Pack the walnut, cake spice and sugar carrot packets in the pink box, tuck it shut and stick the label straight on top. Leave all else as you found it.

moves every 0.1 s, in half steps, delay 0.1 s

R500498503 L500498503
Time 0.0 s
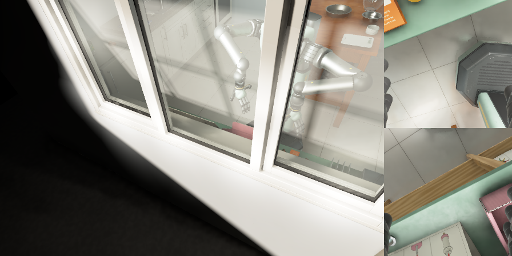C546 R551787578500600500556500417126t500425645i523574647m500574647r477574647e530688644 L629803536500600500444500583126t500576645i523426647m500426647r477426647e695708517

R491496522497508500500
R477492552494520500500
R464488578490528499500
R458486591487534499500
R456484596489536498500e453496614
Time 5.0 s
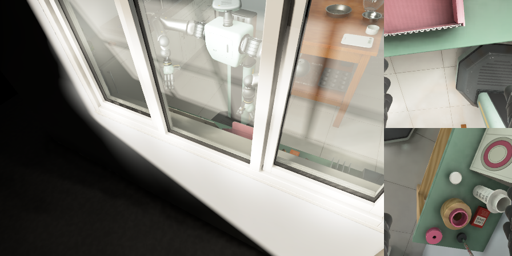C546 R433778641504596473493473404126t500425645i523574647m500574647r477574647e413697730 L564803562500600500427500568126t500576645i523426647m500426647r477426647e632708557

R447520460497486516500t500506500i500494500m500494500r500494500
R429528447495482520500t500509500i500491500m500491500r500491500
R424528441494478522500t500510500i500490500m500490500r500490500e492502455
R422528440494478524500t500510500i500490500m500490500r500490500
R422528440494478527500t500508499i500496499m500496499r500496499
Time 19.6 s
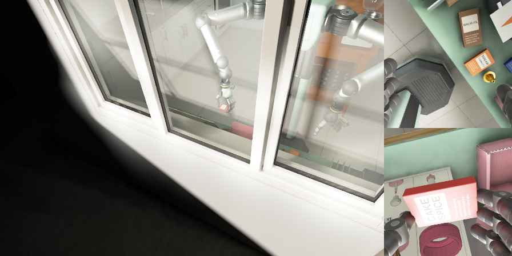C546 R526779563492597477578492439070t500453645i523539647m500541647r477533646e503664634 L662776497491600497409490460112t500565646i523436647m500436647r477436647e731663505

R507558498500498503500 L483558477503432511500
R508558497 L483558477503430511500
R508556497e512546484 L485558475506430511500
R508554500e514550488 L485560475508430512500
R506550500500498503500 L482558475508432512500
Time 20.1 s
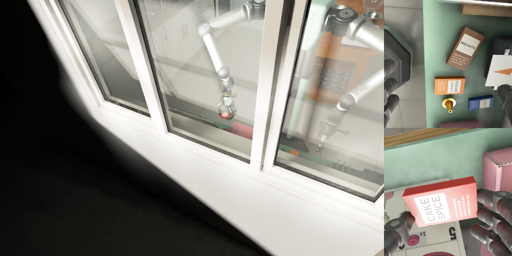C546 R528795562491597477580493440070t500453645i523539647m500541647r477533646e506675629 L657793490485599494454487412115t500567645i523434646m500434646r477434646e724671502

R503530500 L483558477509432514500
R501510501 L485560475511432512500
L485558475511432512500
L483556477512432514500e466544499
L486550479511442512500e472536501
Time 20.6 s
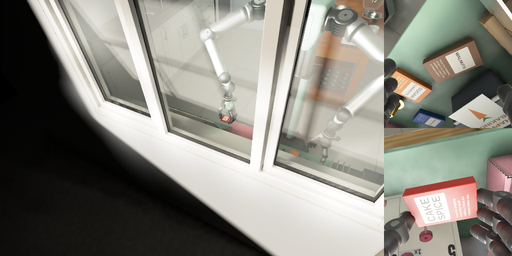C546 R529802562490597477580494441070t500453645i523539647m500541647r477533646e508680627 L652810482479597491518495402115t500567645i523434646m500434646r477434646e716682501

L488538484508456510500
L494522492503472506500
L499506499
hold
hold
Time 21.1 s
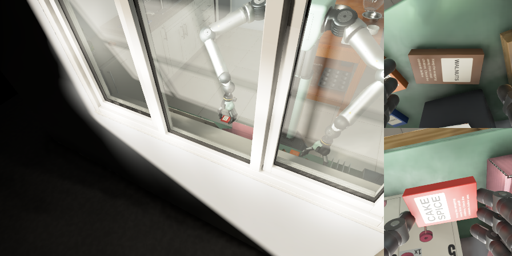C546 R529802562490597477580494441070t500453645i523539647m500541647r477533646e508680627 L649819478475596489551503414115t500567645i523434646m500434646r477434646e712689501

hold
hold
hold
L500496503
hold
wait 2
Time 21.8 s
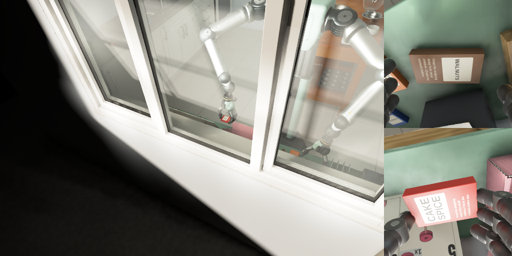C546 R529802562490597477580494440070t500453645i523539647m500541647r477533646e508680627 L649819479475596489551503414115t500567645i523434646m500434646r477434646e712689501

L493518502503488494500
L486538501505478488500
L486544504505484491500
L493538502501492496500
L500522503
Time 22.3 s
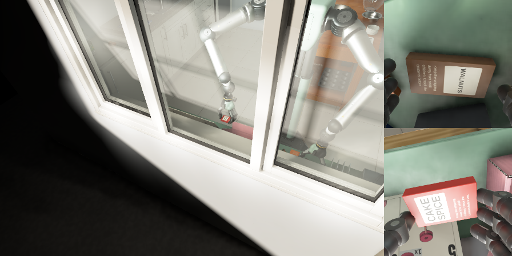C546 R528802562490597477580494440070t500453645i523539647m500541647r477533646e508680627 L647827478482598490560503420115t500567645i523434646m500434646r477434646e705694501

hold
hold
hold
Lt500497500i500503500m500503500r500503500
L499498501t500494500i500506500m500506500r500506500
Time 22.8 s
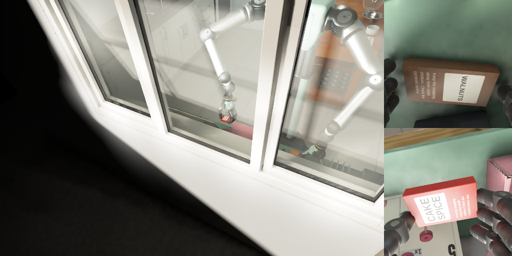C546 R529802562490597477580494440070t500453645i523539647m500541647r477533646e508680627 L647829479482598489560502420115t500567645i523435646m500434646r477434646e703696502

Lt500491500i500509500m500509500r500509500
Lt500490500i500506500m500506500r500506500
Li500506500m500506500r500506500
Lt500502501i500503501m500503501r500503501
Lt500493502i500508501m500508501r500507501
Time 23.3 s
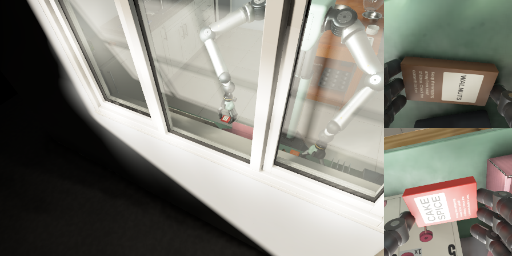C546 R529802562490597477580494441070t500453645i523539647m500541647r477533646e508680627 L647829479482598489560502420097t500558645i523443646m500443646r477444646e703696502

L497494503t500481501i500512501m500512501r500511501
L485478513500494500500t500474501i500512501m500512501r500513501
L469460528500488500500t500477501r500510501
L451450545500482500500t500477499i500515500m500515500r500508500
L437448554501480499500t500481499i500515500r500503499e477490490
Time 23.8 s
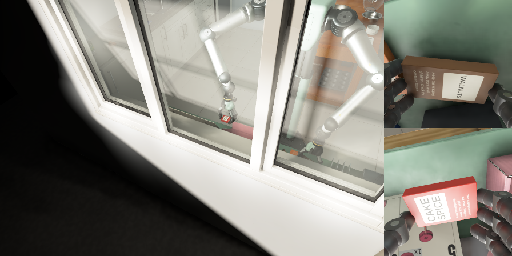C546 R529802562490597477580494440070t500453645i523539647m500541647r477533646e508680627 L642823482483598488565502424094t500556646i523445647m500445647r477452647e704695501

L428452556501482499500t500485499i500513500m500514500r500502499e461496489
L421456555500482500500t500488500i500510500m500511500r500499500e456504492
L419462553500484500500t500491500i500508500m500508500r500497500e447512495
L418466552500488500500t500494501i500506500m500507500r500496500e438514497
L415472552500490500500t500496500i500505500m500506500r500495499e426516501
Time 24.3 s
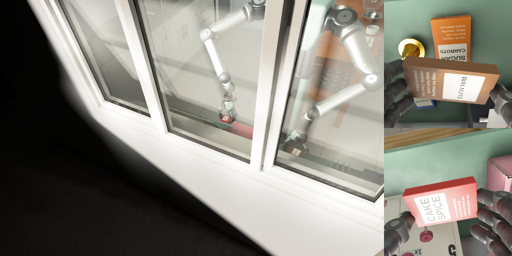C546 R528802562490597477580494441070t500453645i523539647m500541647r477533646e508680627 L622811497485598486577502436095t500558645i523446646m500445647r477452647e695694499

L412476550500490500500t500497501m500505501r500497500e420518505
L413480545500490500500t500498500i500503500m500503500r500500501e416518510
L410484545500492500500r500501500
L409488541500494500500r500501500
L409492541500494500500t500495501m500503500r500501500
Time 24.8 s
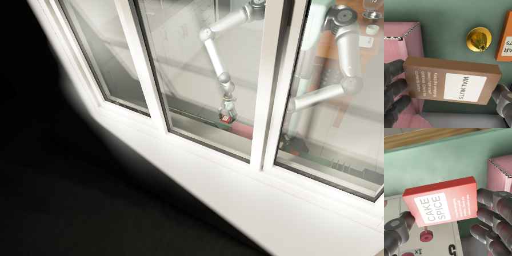C546 R528802562490597477580494441070t500453645i523539647m500541647r477533646e508680627 L598806509487598485582502443096t500560645i523446646m500446646r477449647e674699501

L407496540500494500500
L407500540500496500500
L410502537500496500500e405508546
L411504535500496500500t500495501r500501500e405504551
L426504528499496501500t500494501
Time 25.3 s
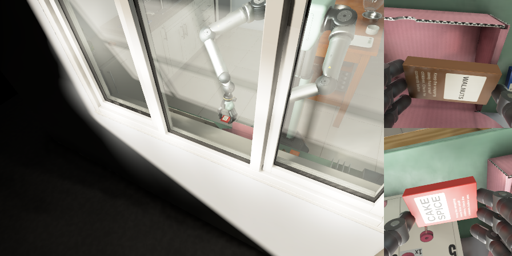C546 R528802562490597477580494440070t500453645i523539647m500541647r477533646e508680627 L572806519488598484585502447096t500560645i523446646m500446646r477449647e649703511

L444504523
L472502513t500495501
L493498505
hold
hold
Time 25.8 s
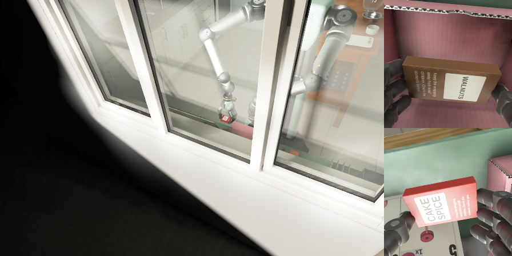C546 R528802562490597477580494441070t500453645i523539647m500541647r477533646e508680627 L561807523488598484585502448096t500559645i523446646m500445646r477449647e637704519

hold
hold
L504498501500498500500
L506498500
L506498500500500500500
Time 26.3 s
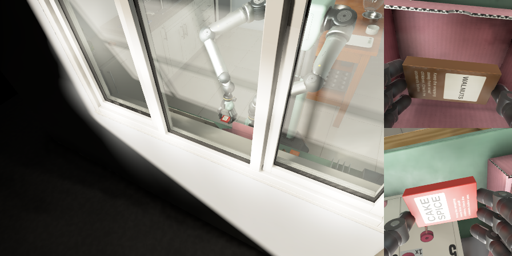C546 R528802562490597477580494441070t500453645i523539647m500541647r477533646e508680627 L561807523488598484586502448096t500559645i523446646m500445646r477449647e637704519

hold
L503498500
hold
L503516500497500503500
L504546501492500506500
L507568504490500508500
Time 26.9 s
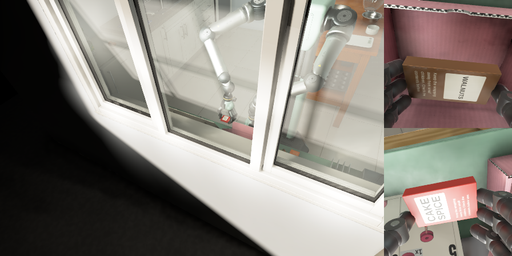C546 R528802562490597477580494441070t500453645i523539647m500541647r477533646e508680627 L561809522487598483586502448096t500559645i523446646m500445646r477449647e637705519

L506572503489498509500
L506560503490498508500
L506542503
L503522500497500503500
L503508500
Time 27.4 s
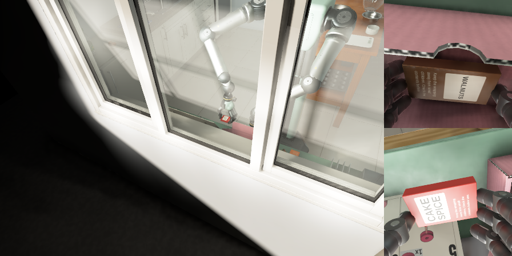C546 R528802562490597477580494441070t500453645i523539647m500541647r477533646e508680627 L562825523482595475586503449096t500559645i523446646m500445646r477449647e637713527

L503500500
hold
hold
Lt500497500i500502500m500502500
Lt500501500i500500501m500500501r500500501
Li500499500m500499500r500499500
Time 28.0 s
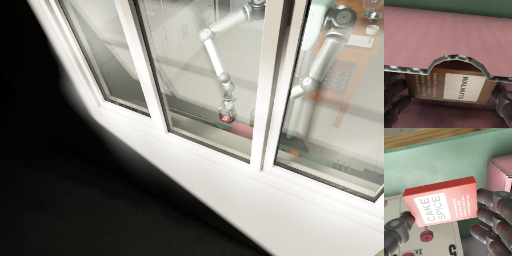C546 R528802562490597477580494441070t500453645i523539647m500541647r477533646e508680627 L562827523481595475586503449096t500559645i523446646m500445646r477449647e637714527

Lt500501500
Lt500501500i500499500m500499500r500498500
Lt500501500i500498500m500498500r500498500
Lt500505500i500495500m500495500r500494500
Lt500507500i500492500m500492500r500489500
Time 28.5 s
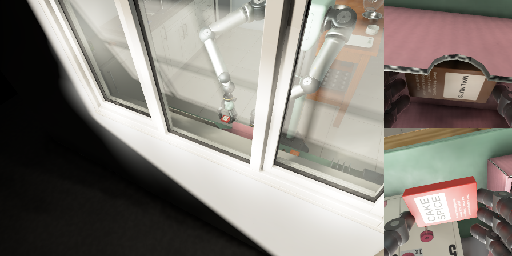C546 R528802562490597477580494441070t500453645i523539647m500541647r477533646e508680627 L562827523481595475586503449101t500562645i523443646m500443646r477447647e637714527

Li500492500m500492500r500488500
Lt500503500
hold
hold
Lt500499500
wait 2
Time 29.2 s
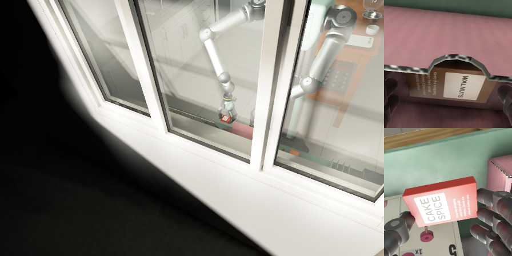C546 R528802562490597477580494441070t500453645i523539647m500541647r477533646e508680627 L562827523481595475586503449115t500567645i523435646m500434647r477435647e637713527

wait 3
L501478501
L501444501e505474467
L511422497504490501500e516468455
L531418493510470501500
R516500485 L552426488514456502500
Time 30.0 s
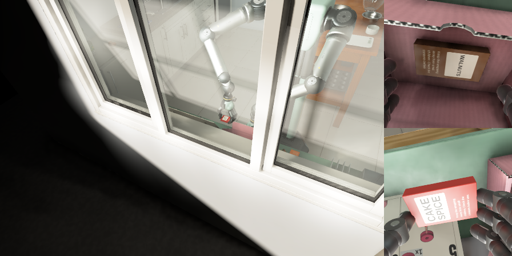C546 R528802562490597477580494440070t500453645i523539647m500541647r477533646e508680627 L564815523482595476589505454115t500567645i523435646m500434647r477435647e640709521

R538502459 L570436480514448502500
R556504432 L584458473513446501500
R565506416503502500500 L595476467514444499500e571504472
R568506416 L596494466514444499500e570504477
R568504413 L593508466511444499500
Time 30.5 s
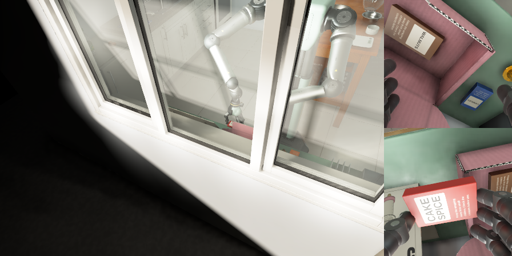C546 R540804547491597478580494440070t500453645i523539647m500541647r477533646e514685614 L584802516491598482599510502115t500567645i523435646m500434647r477434647e658709511

R571506413e567522415 L595516467510444498500
R568506416e572518417 L591522469508446497500
R561504423 L582528469508446497500
R552504437500500500500 L581532468507444495500
R535502459 L581534468506444497500
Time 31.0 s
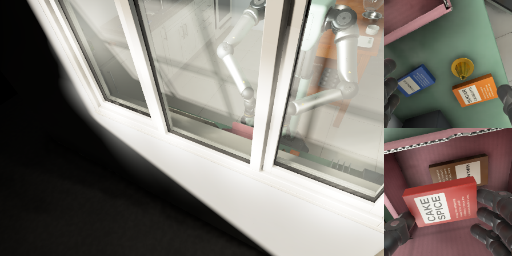C546 R558806524490597479580495440070t500453645i523539647m500541647r477533646e531691592 L608809507500599488585506552115t500567645i523435646m500434647r477434647e676712509

R513498482 L579536472504446496500
L572534474504450496500
R499498504 L558528477501458496500
L540518485500472497500
L518508495
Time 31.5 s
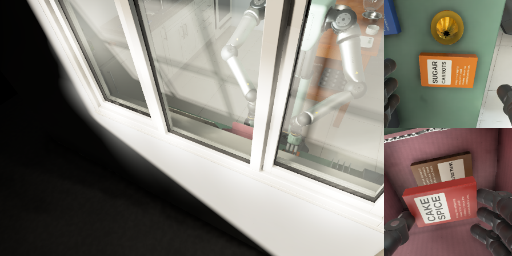C546 R561806520490597479580495440070t500453645i523539647m500541647r477533646e537692588 L627818499508599494553501585115t500567645i523435646m500434647r477434647e688714511

L503500500500498500500
hold
hold
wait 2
L497498503
L496498504
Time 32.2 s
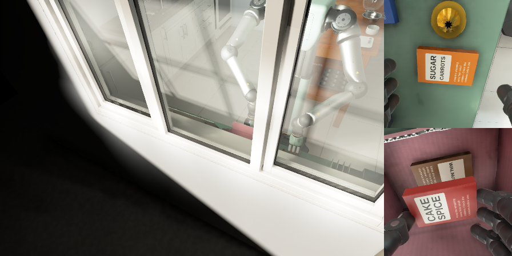C546 R561806520490597479580495440070t500453645i523539647m500541647r477533646e537692588 L628818499508599495551500586115t500567645i523435646m500434647r477434647e689714511

hold
hold
L500496503
R500502503 L500500503t500498500i500502500m500502500
R501528501 L501522501t500495500i500506500m500505500r500504499
R501554501 L500542503t500492500i500509500m500508500r500507499
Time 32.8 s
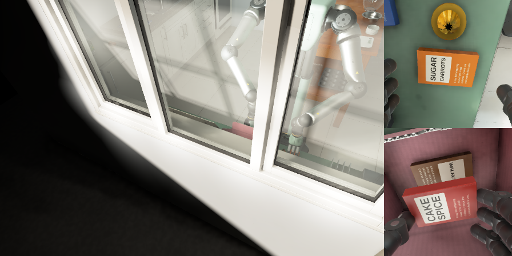C546 R561807520490597479580495440070t500453645i523539647m500541647r477533646e537692588 L628819499508599494551501586112t500566645i523436646m500436647r477435647e689714511

R501562501 L499546501500502500500t500490500i500510500m500510500r500510500
R500556500 L500536500t500491500i500511500m500511500r500510500
R499544501 L500520503t500493500i500511500m500511500r500511500e486502501
R500528503 Lt500494500i500506500m500505500r500510500
R500512503 Lt500494500i500504500m500505500r500505500
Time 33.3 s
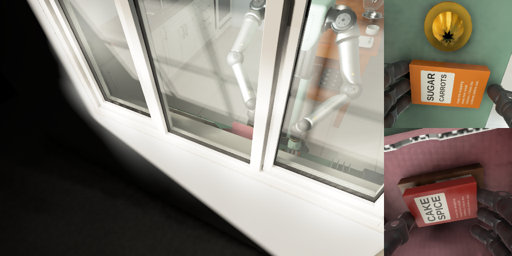C546 R561822519491597479580495440070t500453645i523539647m500541647r477533646e546702587 L627829499508600495552500585086t500555645i523451646m500451647r477450647e685717514

Li500501500m500501500r500501500
Lt500495501i500506500m500505500r500505500
Lt500485500i500511500m500510500r500510500
Rt500506500i500496499m500494499 Lt500478500i500514500m500513500r500514500
Rt500502500i500499500m500498500 Lt500481500i500511500m500510500r500511500
Rt500499500i500501500m500501500 Lt500480498i500513499m500513499r500513499
Rr500501500 Lt500483499i500511499m500510499r500511499
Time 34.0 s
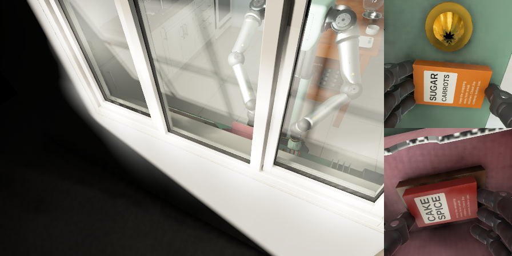C546 R561823519490597479580495440071t500452645i523540647m500541647r477533646e547703587 L627829499508600495552500585079t500552646i523455647m500455647r477455647e685717513

Rt500499500i500501500m500501500r500502500 Lt500486499i500510499m500509499r500510499
Rt500499500i500501500m500501500 Lt500489500i500508500m500507500r500508500
Rt500497500i500503500m500503500r500504500 Lt500490500i500506500m500505500r500506500
Rt500494500i500508500m500507500r500509500 Lt500492500i500504500m500504500r500504500
Rt500491500i500512500m500510500r500515500 Lt500493500m500504500
Rt500494500r500515500 Lt500494500m500503500
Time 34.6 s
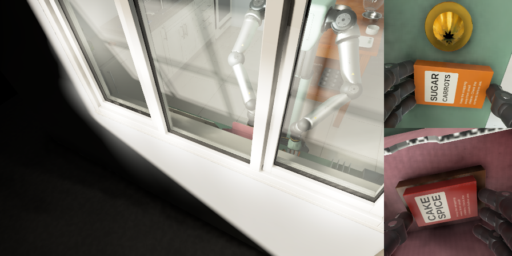C546 R561823519490597479580495440079t500449645i523544647m500545647r477538646e547703587 L628829499508600495552500585080t500553645i523456647m500456647r477455647e685717513

Rt500497500
Rt500501500 Li500504500r500504500
Rr500502500 Lt500494501
hold
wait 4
L500494503500502500500
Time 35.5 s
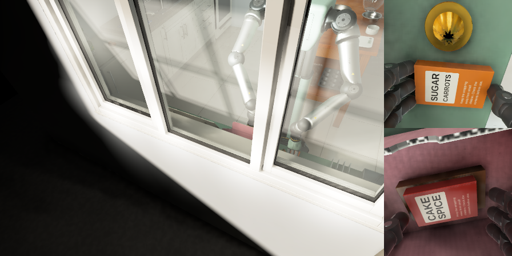C546 R561823519490597479580495440090t500445645i523553647m500553647r477553646e547703587 L628829499508600495552500585081t500554645i523456647m500456647r477455647e685717513

L490470505500514500500
R500492503 L476442508500528500500
R500464503e484474494 L458428516501542501500
R496434507500502500500 L442428525504554501500
R486420528496514496500 L425438532503558500500
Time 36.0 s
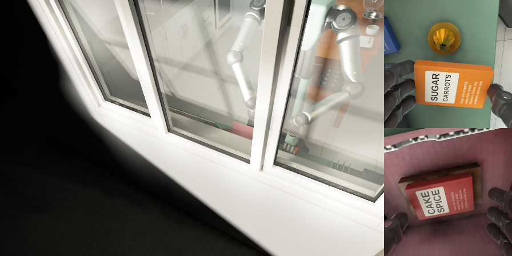C546 R561818519490597479580495440090t500445645i523553647m500553647r477553646e545701587 L621817501506600494571500570081t500555645i523456647m500456647r477455647e685713510

R476422551491528492500 L415452537501556501500
R465426565488538489500 L411464538501556501500
R463430574487542488500e415470585 L407472537501558501500
R461432576488542486500 L410482537500558500500
R464434573488542484500 L411488535499556501500
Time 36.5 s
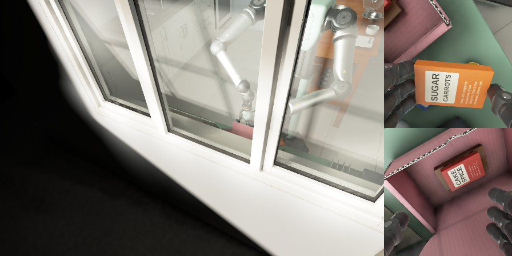C546 R554798534491596472558482420090t500445645i523553647m500553647r477553646e523690603 L598806510501600493597500522081t500555645i523456647m500456647r477455647e668710509

R464434573487542485500 L410494534499556501500
R465434574487542485500 L410498534499556501500
R464432575488542484500e458466605 L410502534499558501500
R463434574489540482500e467462605 L414504532496556502500
R464434573489540482500 L425506529496548502500
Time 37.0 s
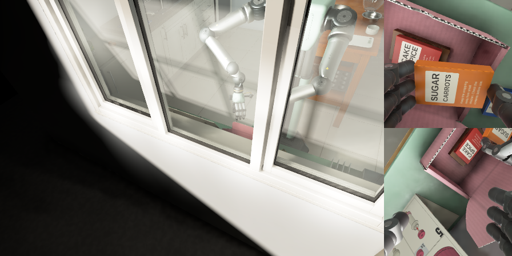C546 R544780553493593463519465408090t500445645i523553647m500553647r477553646e507683631 L573806519497600492595500469081t500555645i523456647m500456647r477455647e646707515

R467434572488540481500 L442504523499536501500
R467432572488540481500 L468500511499520501500
R469436569488538481500
R474444558491532483500
R481458542494524486500
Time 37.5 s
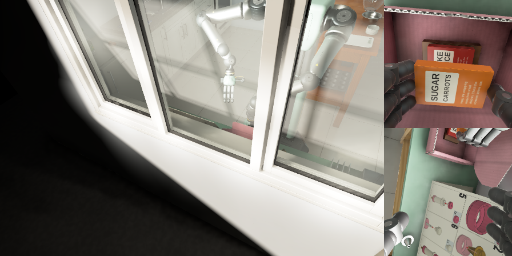C546 R534763573494589455479455413090t500445645i523553647m500553647r477553646e504673665 L562807523495599491586500448081t500555645i523456647m500456647r477455647e633705522

R490476523497514492500
L503500500
hold
hold
hold
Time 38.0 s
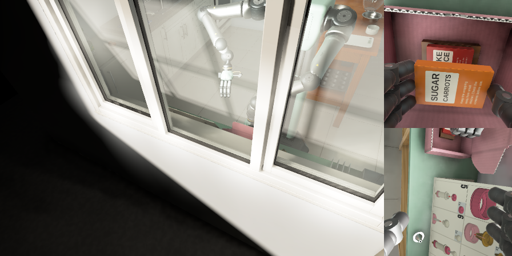C546 R532758576495589454469455416090t500445645i523553647m500553647r477553646e506669675 L562808522495599491586500449081t500555645i523456647m500456647r477455647e634705522

hold
L504498501e494492500
R506498500 L507498501
L506498500
hold
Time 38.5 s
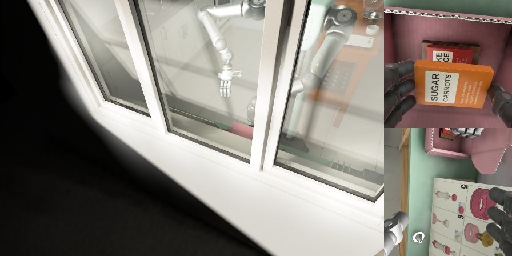C546 R532758577495589454469455416090t500445645i523553647m500553647r477553646e506669675 L562807523494599491586500449081t500555645i523456647m500456647r477455647e633704522

hold
L501518501
L499540504500498497500
L497546506498496496500
R501498501 L497536506497496497500
